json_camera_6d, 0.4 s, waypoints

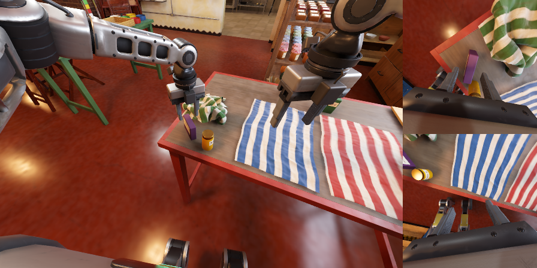R 211 -33 348, 0 66 75, 99 -8 7, 71. L -48 -73 545, 0 66 75, 92 -29 25, 51. Base. Head 9 49. Camera 1262, 0 -66 -75
{"right": {"position": [0.211, -0.033, 0.348], "rotation": [-0.112, -0.750, 0.652, 0.994, -0.084, 0.074], "gripper": 0.071}, "left": {"position": [-0.048, -0.073, 0.545], "rotation": [-0.385, -0.692, 0.610, 0.923, -0.290, 0.254], "gripper": 0.051}, "base": [0.000, 0.000, 0.000], "head": [0.150, 0.851]}

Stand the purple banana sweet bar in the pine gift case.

{"right": {"position": [0.211, -0.033, 0.348], "rotation": [-0.112, -0.750, 0.652, 0.994, -0.084, 0.074], "gripper": 0.071}, "left": {"position": [-0.049, -0.040, 0.582], "rotation": [-0.386, -0.693, 0.609, 0.923, -0.290, 0.254], "gripper": 0.051}, "base": [0.000, 0.000, 0.000], "head": [0.149, 0.851]}
